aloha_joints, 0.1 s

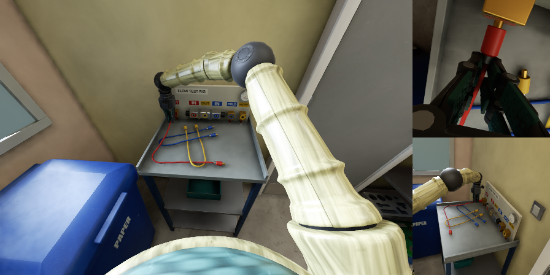R joints 117 -3 49 63 -46 -69 57, 877 158 69, 4 -1 -100, -15 -99 1, 10. Torso joints 555. Base. Head -4 40. Camera 133 -6 533, 76 -5 -65, -7 -100 0
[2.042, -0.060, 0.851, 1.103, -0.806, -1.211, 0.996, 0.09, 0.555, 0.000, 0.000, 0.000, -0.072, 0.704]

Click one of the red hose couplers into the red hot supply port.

[2.001, -0.072, 0.860, 1.017, -0.821, -1.241, 0.953, 0.00, 0.555, 0.000, 0.000, 0.000, -0.069, 0.703]
